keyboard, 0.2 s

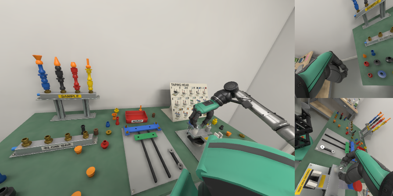R 300 288 405, 1 100 -1, -100 1 -7, 25, tips 15 25 124, 23 66 125, 7 65 124, -10 43 56, -22 42 51. L -484 218 26, 0 100 -1, 64 -1 -77, 0, tips 12 -38 123, 19 -48 125, 6 -44 68, -10 -41 60, -22 -40 55. Base. Head -50 17. Camera 432, 5 40 92, 99 -13 0

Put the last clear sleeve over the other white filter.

R> f1 x15
